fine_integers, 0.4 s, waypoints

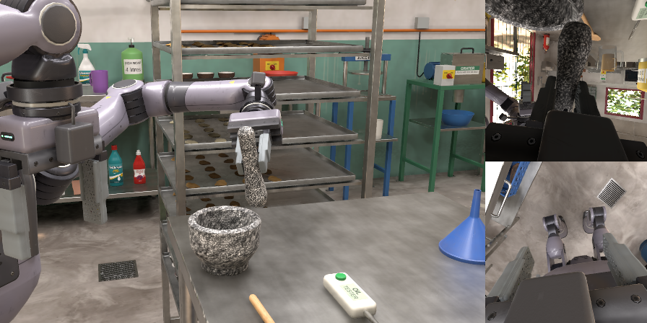R 340 25 221, 0 0 -100, 0 -100 0, 94. L 345 443 191, 36 -81 -45, 93 34 13, 28. Camera 765 -331 436, -48 84 -26, 87 49 0
34048,2518,22133,-31408,-19,14,9400,34461,44299,19112,12697,16764,-6254,2798

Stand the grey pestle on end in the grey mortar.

34024,2501,22143,-31408,-21,-1,9400,31016,42068,19160,11102,15853,-8401,137
